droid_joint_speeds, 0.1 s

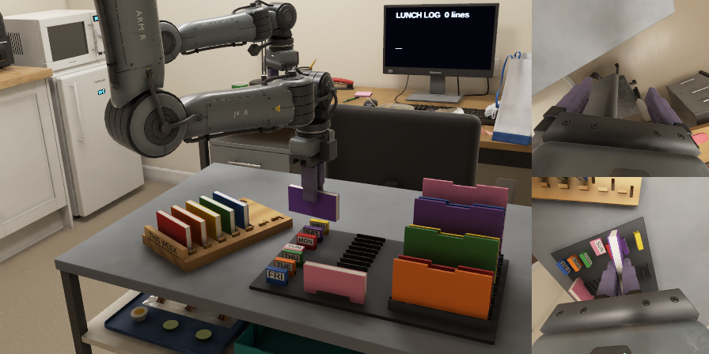R joints -4 1 -14 96 -22 -92 97, 385 -127 962, 0 0 -100, 87 50 0, 13. L joints 23 4 11 75 0 -99 -11, 555 350 1048, 0 0 -100, 0 100 0, 94. Torso joints 689. Base. Camera -128 -1056 1410, 38 85 -36, 91 -42 -4

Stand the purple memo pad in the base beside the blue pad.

[-0.06, 0.08, -0.66, 0.18, 0.37, -0.09, 0.62, 0.90, 0.00, 0.00, 0.00, 0.00, 0.00, 0.00, 0.00, 0.00, 0.000, 0.000, 0.000, 0.00]
